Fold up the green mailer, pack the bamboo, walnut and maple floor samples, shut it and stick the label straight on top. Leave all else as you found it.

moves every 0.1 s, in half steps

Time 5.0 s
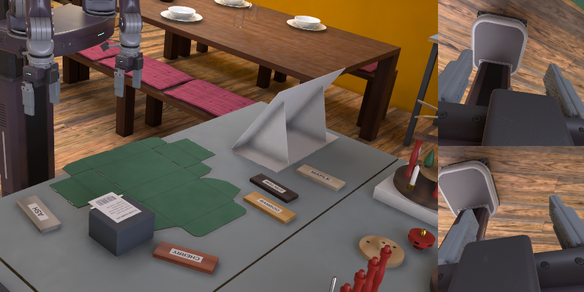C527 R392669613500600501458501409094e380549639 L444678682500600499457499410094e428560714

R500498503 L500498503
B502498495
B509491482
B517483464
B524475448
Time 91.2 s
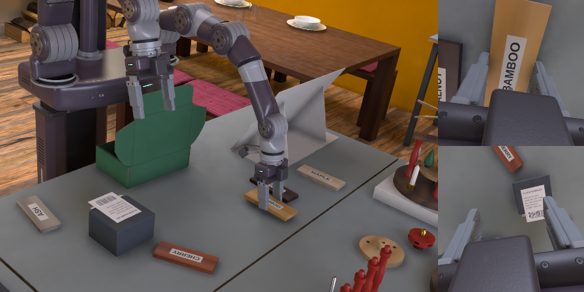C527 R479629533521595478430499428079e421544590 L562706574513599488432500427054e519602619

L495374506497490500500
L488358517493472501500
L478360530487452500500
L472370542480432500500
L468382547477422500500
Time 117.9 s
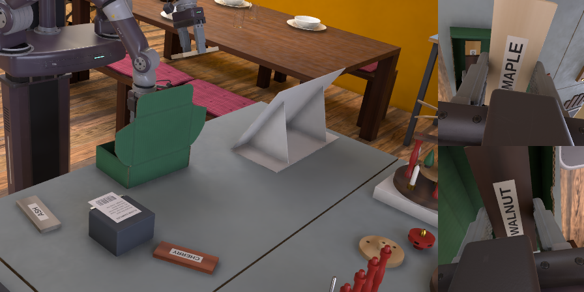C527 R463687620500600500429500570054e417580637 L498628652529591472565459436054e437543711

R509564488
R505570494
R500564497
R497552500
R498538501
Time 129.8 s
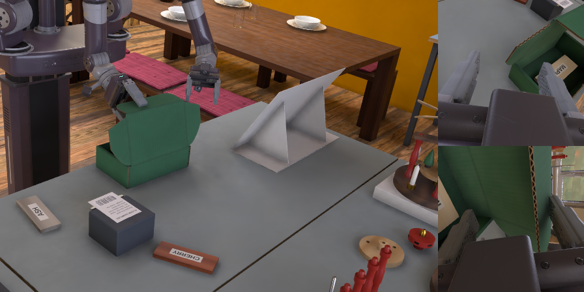C527 R461668612564544438532410469093e411575650 L506664648499537407400500501077e472583712

hold
R491500502511498501500 L500496500500498500500
R481488508519498495500 L500494503500496500500
R463470511532500485500
R446456509544500478496 L496496501
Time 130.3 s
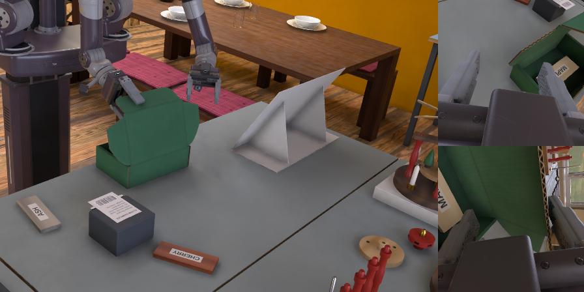C527 R458665613567548443528413459092e406570649 L507663648501537407400500499077e471583712

R436456499552498472500
R432464484557498469497 L496496501
R432482464559500469500
R434496448559500472500
R442508431559498475500
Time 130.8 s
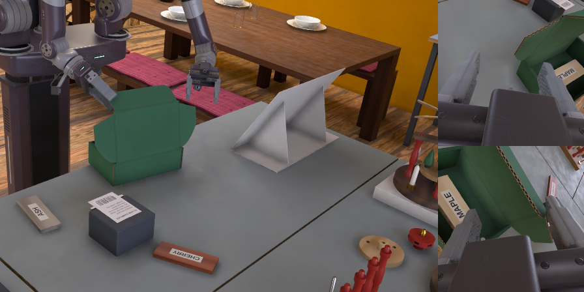C527 R442658607580551468509438422085e386561633 L507663648501537407400500499077e471583712

R450512420560498473495
R465516413559498475500
R480516412558498477500
R491514421554496481500
R499512430546496484497
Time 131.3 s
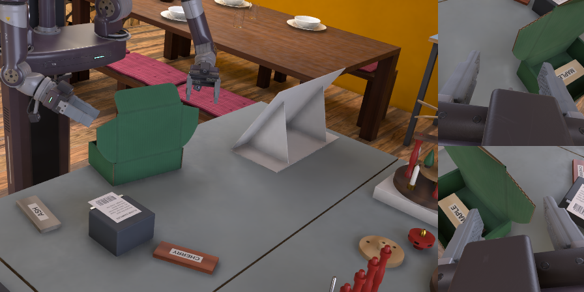C527 R434662584590543494502484401080e374571606 L507663648501537407400500499077e471583712

R502508450531498488500
R502504470519500492500
R501500489
hold
hold
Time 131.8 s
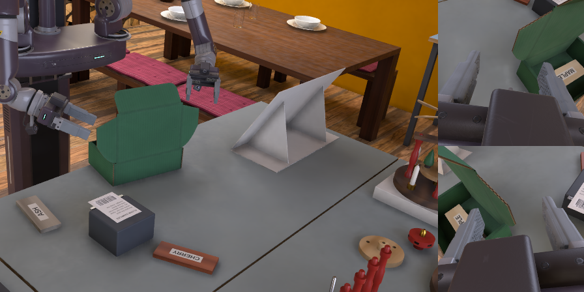C527 R435664576593537502502500400077e373578599 L507663648501537407400500499077e471582712

hold
R498498501
hold
hold
R500496503 L500498503
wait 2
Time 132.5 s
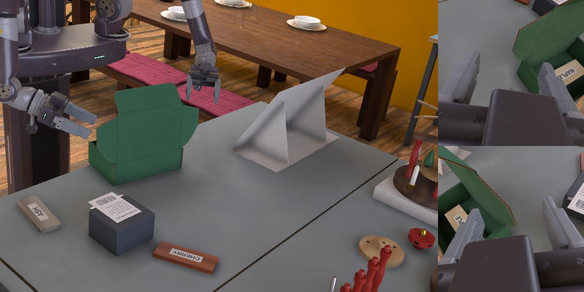C527 R435664577593537502502500400077e373578599 L507663648501537407400500499077e471583713

hold
R499506508500508500497 L491506479500506500500
R499512516500514500495 L484512454500512500495
R500516520500520500500 L481516439500518500500
R505518519500520500500 L480518435500518500500
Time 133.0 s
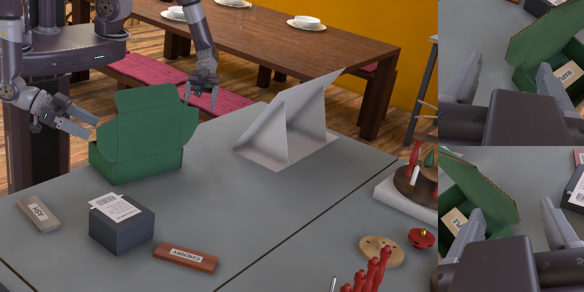C527 R435666580592538492491500400072e374578601 L504666638492538408400500509072e473586708

R527524512500514500500 L482522431500512500500
R551526501500504500495 L488524433500504500495
R550522496 L491520446
R533512497500500500472 L493512465500500500472
R513504500500506500500 L495504486500496500500
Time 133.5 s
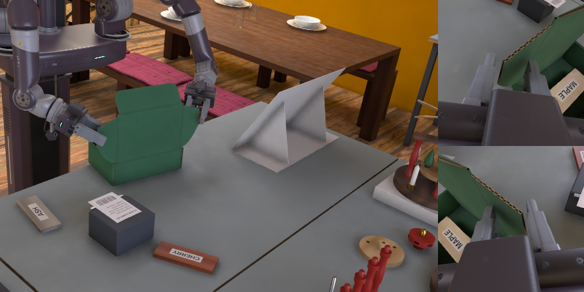C527 R445672580592538488487500401039e383583602 L502671624489538408401500512039e474592698

R501498504500510500491 L496498501499490498491
R493496511500524500500 L490498510499474498500
R492498516500540500497 L486498511500460500500
R493498521499548498500 L480498513500454500500e440478498
R494498522498548501497 L479498512500454500496e435482495
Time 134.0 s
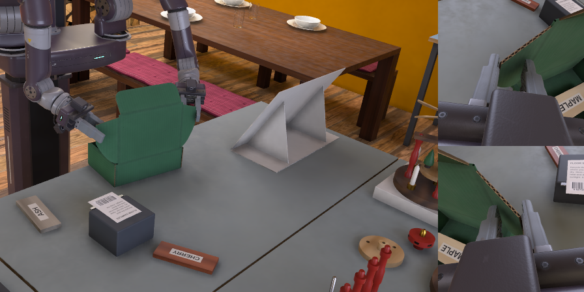C527 R444672583585537462459501409027e388582608 L499671627516537409402500482028e465588698

R498498524498546501500 L476500508500454500500e436486489
R501498524498544501497 L474500505500456500496e438490482
R506500524500540500500 L473500501500460500500e442494481
R508500524500536500494 L472500496500466500494
R513498523499534498500 L472500494500468500500
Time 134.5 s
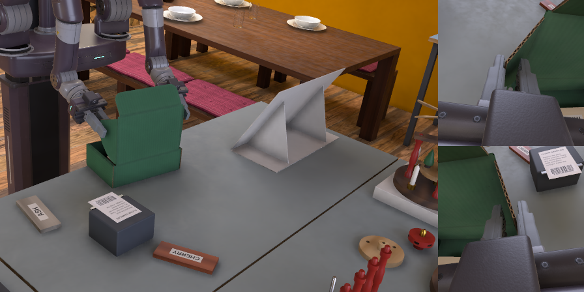C527 R444672588566538435429500429019e404581625 L493671627548537421414500449019e450586694

R516496521497530500493 L474500490500472500493
R518496519498522501500 L477498487500480500500
R518498516500514500488 L480498488500486500488
L487498490
R504500505 L492498496
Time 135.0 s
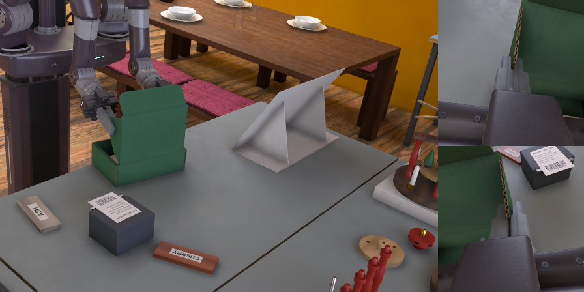C527 R448672592556538426420500440006e411581637 L489671625559538428423500437002e442586689

R498502507498500497500 L492500503496500498500
R493504513494500495500 L489504509492502496500
R486510518488500491500 L484510515489502493500e506522485
R483518523487498490500 L480516523487502490500
R484526525485498487500 L480524526486500488500
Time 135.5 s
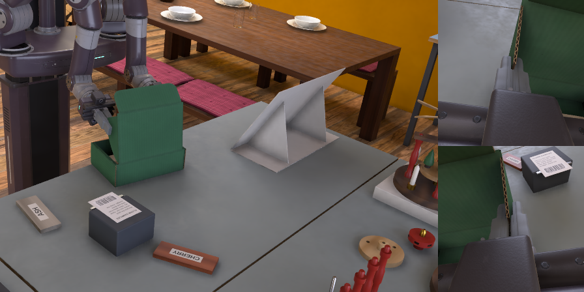C527 R445674596558527423420500440006e414588639 L486673628561525425423500437002e442591687

R488534524483496488500 L482530526486498488500
R498538517483492488500 L488536524487494490500
R507542509485490487500 L494538522487490490500
R514542502487488487500 L499538518490490490500e510560441
R519538498490488490500 L504534515495490494500
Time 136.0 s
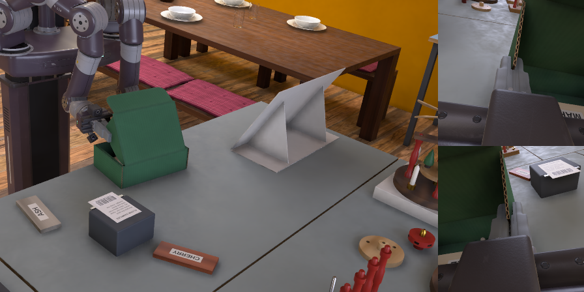C527 R446682599565507424424501435006e418608640 L484681634568505427427500432003e442609681

R521526494494488495500 L508522507499490498500
R518514494497490500500 L507510502502490503500
R510506497 L504502502
hold
R503504500
hold
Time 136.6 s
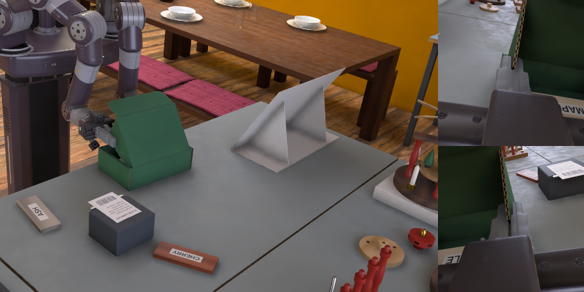C527 R449684598569504427427500431006e418613636 L485684635571504430430499429002e442613677

hold
hold
R501504502503498500520
hold
hold
hold
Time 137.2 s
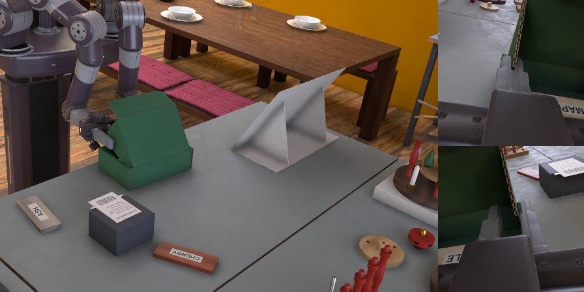C527 R449684598569505428428501431026e418614636 L485683635571505430430499429002e442612677

R487498513504500505508
R467498533511500511500
R447498546520500520500
R433498544524500524500
R442498533520500520500
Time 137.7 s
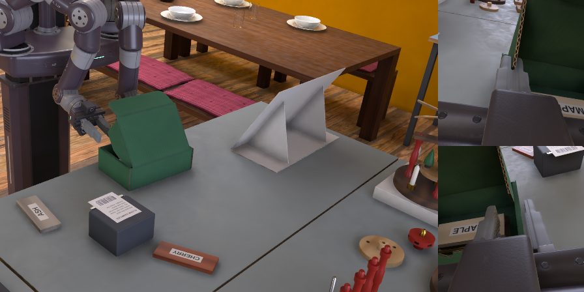C527 R438684606567525430428500431034e417605641 L485683635571505430430499429002e442612677

R468498515511500511500
R490500503504500505503
hold
hold
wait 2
R484488499510498523500
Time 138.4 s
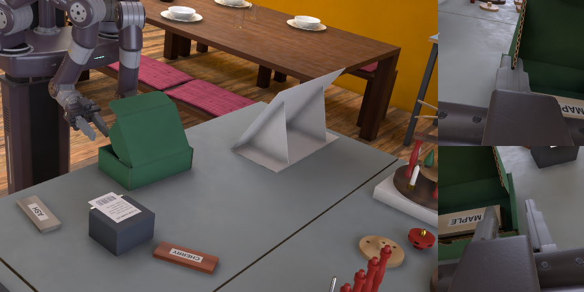C527 R435684607566530431428500431037e416602641 L485683635571505430430499429002e442612677

R466474499521494547506
R440450501526492556500
R426428502523490556505
R442410504516482543500
R476398508509470534505e352350541
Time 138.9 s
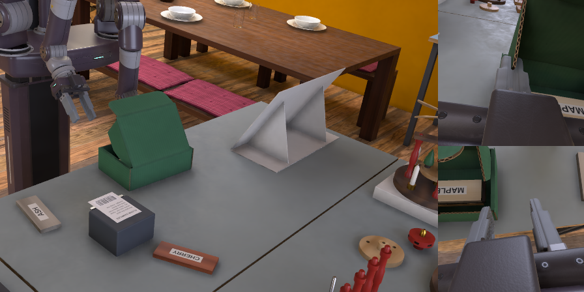C527 R423670607551566445438484423048e396563637 L485683635571505430430499429002e443612677

R517394515501456530500e355380567
R553402522493444531506e389422566
R588428525491432535500
R601460525491430537500
R571482516492452526500
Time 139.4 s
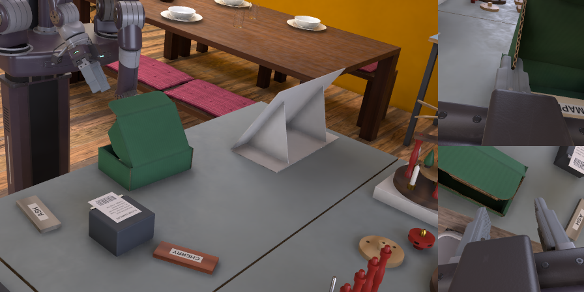C527 R437650612552579468490469406059e376545648 L485683635571505430430500428002e442612677

hold
R504496505
R501498504500500500505
R523502507505496509500
R557506514512488519500
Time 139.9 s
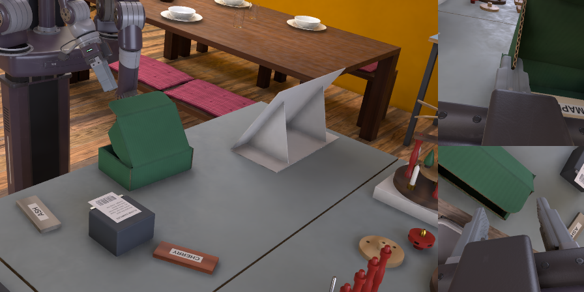C527 R442649614549583473501468405064e378545648 L485683635572505430430499428002e442612677

R576510520516486523500
R588510523506472531504
R600510528492446539500
R594510526484428545500
R568508518483426546500
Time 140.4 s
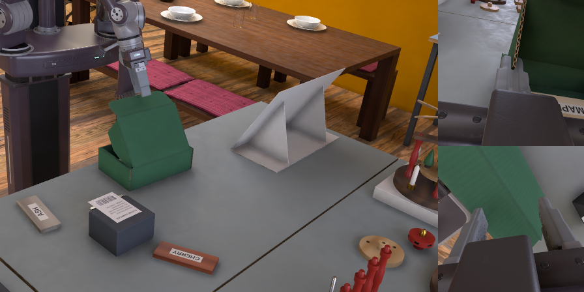C527 R465652619527595486543475413068e398553645 L485683635571505430430500428002e442612677

R537504509485442537500
R514500505492472519500
R501498502496492505503
hold
R497500500
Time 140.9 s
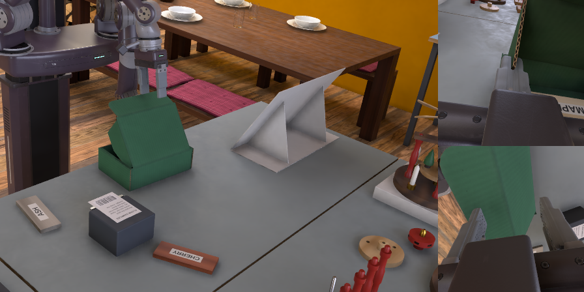C527 R470653620514598485568480430071e406559645 L485683635571505430430499428002e442612677

hold
hold
R498498501
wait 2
R495508504501500502500
R491516505504500502500
R488520504504498502500
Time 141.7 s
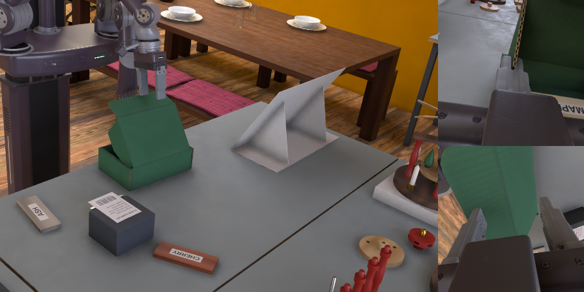C527 R469655621513598486568481429071e406559645 L485683635571505430430500429002e442612677

R488522504502498503500
R489528506502498503500
R491536507
R492536506501500502500
R495534504502500503500
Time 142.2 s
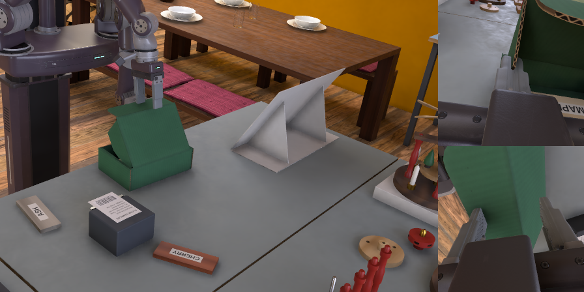C527 R467662622511599488569484430071e409562644 L485684635571504430430500429002e442612677

R497534502504500505500
R498534501506500505493
R499534498506500505500
R500534497506500505487 L500498500501500502522
R500524500
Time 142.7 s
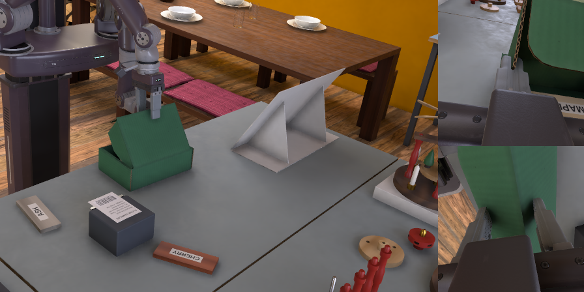C527 R467670621507600493570490429056e413567641 L485684635571505430430500428010e442612677

hold
R500502500
L494498505
L477498523501500502500
L460498543505500504507
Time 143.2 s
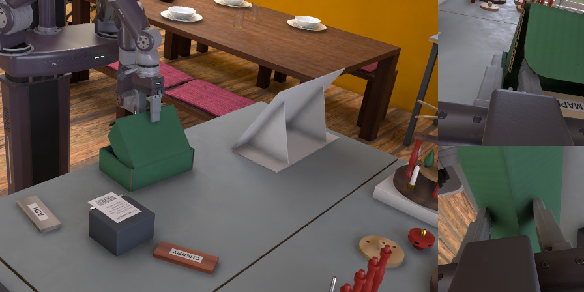C527 R467672622506600494570492429055e414569641 L484683637571506430430499429024e441612677

L463500554520502520500
L479502554536506533482
L501506540540520535500
L516512521532532528483
L514524502522526518500
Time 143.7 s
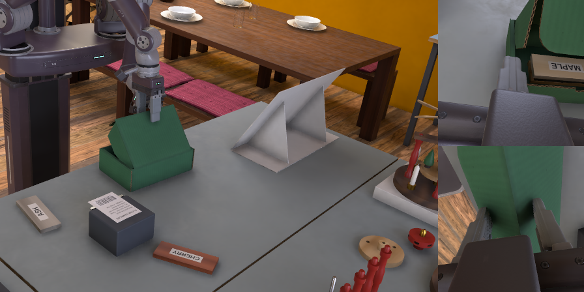C527 R467672622506600494570492429055e414569641 L480685647557539428422500438000e449594686

L504532489514512512500
L496530488509504505500
L496522495504500502500
L497510500
L498508501501500502500
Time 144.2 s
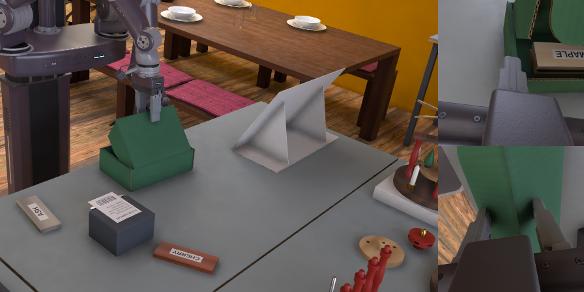C527 R467672622506600494570491429055e414569641 L481690645552546428418500442000e452595686

hold
hold
R499530496481500485500
R498554494467500470493
R495554504472498471500
